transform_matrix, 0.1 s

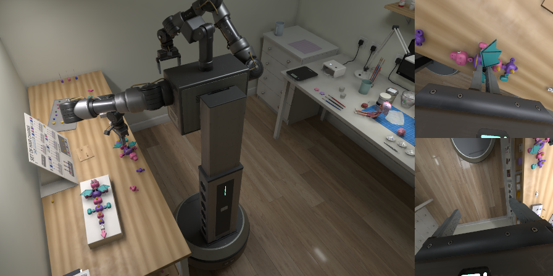R 456 34 417, 0 0 -100, 0 100 0, 110. L 339 404 92, 0 0 -100, 96 27 0, 9. Base. Camera -1025 538 1299, 66 -33 -68, -45 -89 0
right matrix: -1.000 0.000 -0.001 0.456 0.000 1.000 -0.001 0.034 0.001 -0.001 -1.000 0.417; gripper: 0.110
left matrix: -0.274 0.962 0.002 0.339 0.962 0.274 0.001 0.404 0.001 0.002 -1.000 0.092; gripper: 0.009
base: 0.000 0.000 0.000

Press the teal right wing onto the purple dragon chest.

right matrix: -1.000 0.000 0.000 0.456 0.000 1.000 0.000 0.034 0.000 0.000 -1.000 0.417
left matrix: -0.280 0.960 -0.002 0.333 0.960 0.280 -0.001 0.396 -0.001 -0.003 -1.000 0.080; gripper: 0.000
